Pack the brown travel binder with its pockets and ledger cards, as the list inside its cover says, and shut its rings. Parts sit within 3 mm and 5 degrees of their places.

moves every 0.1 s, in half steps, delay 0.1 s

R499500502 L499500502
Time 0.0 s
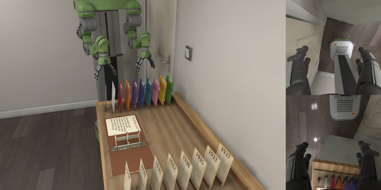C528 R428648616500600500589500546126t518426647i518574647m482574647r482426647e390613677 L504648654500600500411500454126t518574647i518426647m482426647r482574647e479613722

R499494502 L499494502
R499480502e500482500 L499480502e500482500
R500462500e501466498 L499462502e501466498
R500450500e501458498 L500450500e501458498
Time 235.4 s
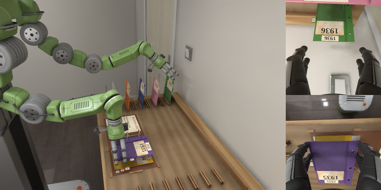C528 R472662425503600499475502597121t518430647i518567647m482567647r482431647e393607426 L545623565570569518475500597126t518576645i518423646m482424645r482576646e427597538

R497514501496500499500 L508534503
R497518501 L502532501
R497520501 L497524501
R497520501 L496516499
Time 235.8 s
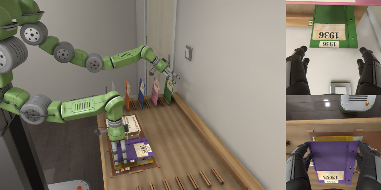C528 R472665426503600496475504597121t518430647i518567647m482567647r482431647e393608426 L548630566571568518475500597126t518576645i518424645m482423645r482577645e428597538

R497522501
R498520499
R498514499
R498508499
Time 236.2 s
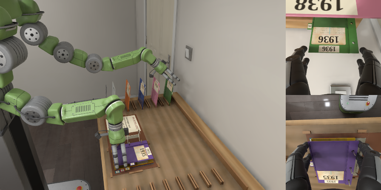C528 R472670426503600496475504597121t518430647i518567647m482567647r482431647e393609426 L548633566571568518475500597126t518576645i518424645m482423645r482577645e428597538

hold
hold
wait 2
Rt500504501i500493502m500492502r500509502 Lt500494501i500502501m500502501r500496501
Rt500501501i500498501m500497501r500503501 Lt500488502i500508502m500508502r500491502
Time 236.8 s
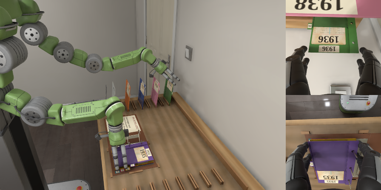C528 R472671426503600496475504597121t518430647i518567647m482567647r482431647e393610426 L548633566571568518475500597126t518576645i518424645m482423645r482577645e428597538

Rt500499500i500501500m500501500r500499500 Lt500487501i500511501m500512501r500489501
Rt500499500i500501500m500501500r500499500 Lt500496501i500511501m500511501
Rt500498500i500502500m500502500r500498500 Lt500504501i500500501m500504500r500496500
Rt500498500i500502500m500502500r500498500 Lt500502501i500504501
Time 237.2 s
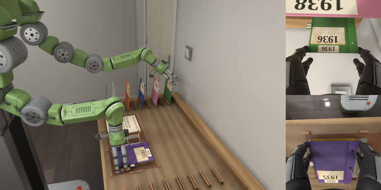C528 R472671426503600496475504597124t518428647i518569647m482569647r482429647e393610426 L548633566571568518475500597121t518567646i518430646m482435647r482565647e428597538

Rt500497499i500505499m500504499r500497499 Lt500496501i500507502m500504501r500496501
Rm500504499 Li500509502
Ri500503499m500504499r500498499 Lt500495501m500505501r500495501
hold
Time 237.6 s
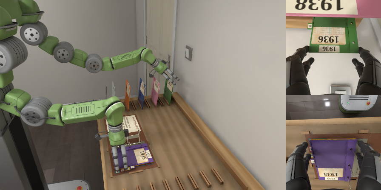C528 R472671426503600496475504597126t518425646i518573647m482573647r482426646e393610426 L548633566571568518475500597122t518569647i518431646m482438647r482562647e428597538

Ri500502500r500499500
Ri500501500
hold
R497492501 L494496498
R497484501 L489492498
R498468499 L485488497
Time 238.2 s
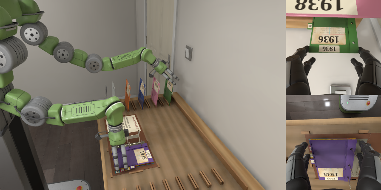C528 R472670426503600496475504597126t518425646i518575646m482575646r482425646e393610426 L547633566571568518475500597122t518569647i518432646m482441648r482559648e428597538

R498454499 L482484495
R497440501 L483488496
R496432502 L488490497
R497430505e513480502
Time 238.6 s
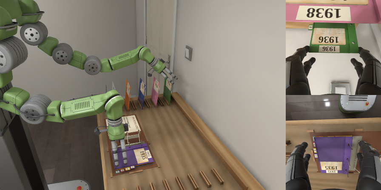C528 R472662426503600496475505597126t518425646i518575646m482575646r482425646e393607426 L545630565571568518475500597122t518569647i518432646m482441648r482559648e425600537

R497436505e516490501 L496498499
R499450504e516494501
R498466503e513492502
R496482502e509494501
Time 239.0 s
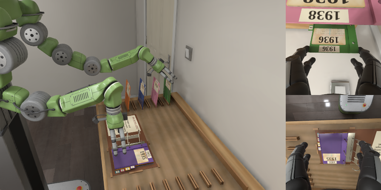C528 R472649427504600496475505597126t518425646i518575646m482575646r482425646e394604426 L544630565571568518475500597122t518569647i518432646m482441648r482559648e425601537

Re507498500
hold
hold
R507496507501500496500t500498499i500502499m500502499r500498499 L498492499
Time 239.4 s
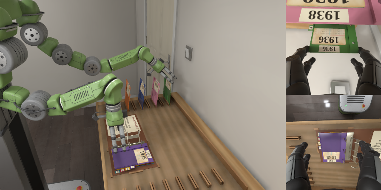C528 R472647427503600496475504597126t518425646i518575646m482575646r482425646e395603427 L544630565571568518475500597122t518569647i518432646m482441648r482559648e425601537

R518494517502500489500t500496498i500504498m500504498r500496498 L498488499
R533490530505500482500 L499480494
R547486542508500474500 L502476487
R557484551513498467500i500501499 L506470473499500502500
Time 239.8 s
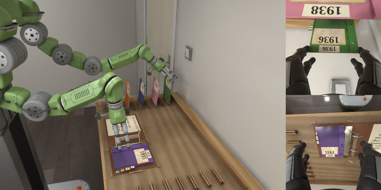C528 R478645431512599499476504597126t518421644i518578645m482578644r482422644e396604427 L544627564571568518475500597122t518569647i518432646m482441648r482559648e425601537

R563482557513498463500 L509466458498500503500
R564482558513498463500 L513462441498500503500
R565480557512500462500 L518462430498498503500
R565480557512500462500 L523462416497498505500
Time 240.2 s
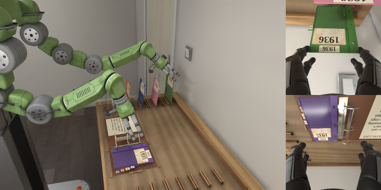C528 R492642444536593507475502597126t518421644i518579644m482579644r482421644e397609428 L547621555570570517475501597122t518569647i518432646m482441648r482559648e428597534

R564482558513498463500 L524466405497500505500
R559484559513498463500 L518468403498500506500
R552484559513498460500 L507466408498500506500
R533486561511500459500 L490462416
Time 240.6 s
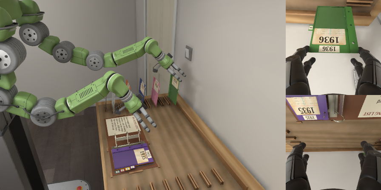C528 R506638456558580515475500597126t518421644i518579644m482579644r482421644e398613430 L552614536567573517474501597122t518569647i518432646m482441648r482559648e434589525

R515488563510500461500 L474462422498500503500
R501490566510500461500 L455458428
R494492566510498461500 L442454436
R490494564510498461500 L429456444
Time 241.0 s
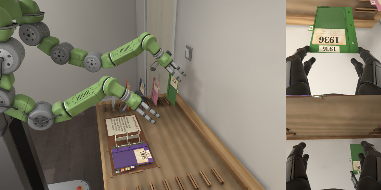C528 R510635469578560519475501597126t518421644i518579644m482579644r482421644e393618431 L546606519565574516474502597122t518569647i518432646m482441648r482559648e434588517

R490494564510500461500 L422454451499500502500
R490494564510500461500 L424460458
R491494566510500461500 L433464464
R492494565509498462500 L446472473
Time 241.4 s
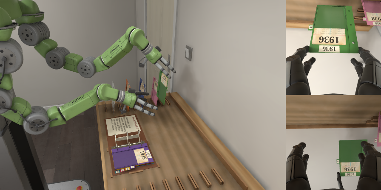C528 R509633482591536523475501597126t518421644i518579644m482579644r482421644e386623430 L531597509565574516474502597122t518569647i518432646m482441648r482559648e427594511

R492494565509498462500 L456476480
R493494560509500465500 L470484487
R493494556507500468500 L481490492
R495494540507498476500 L489494498
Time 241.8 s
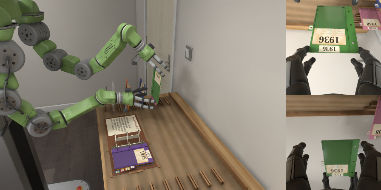C528 R508632496596510524475501597126t518421644i518579644m482579644r482421644e387628432 L523593505565574516474502597122t518569647i518432646m482441648r482559648e424595508

R495496525504498483500
R497496512
hold
hold
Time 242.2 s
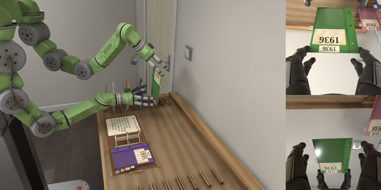C528 R508631501597500525475501597126t518421644i518579644m482579644r482421644e388631434 L522593505565574516474502597122t518569647i518432646m482441648r482559648e423595508

hold
R503498499t500504502i500497502m500497502r500503502
R506498502501500503500t500506502i500496502m500494502r500505502 L498498499503500499500
R514496505500500507500t500506502i500494502m500493502r500506502 L498498499504500501500
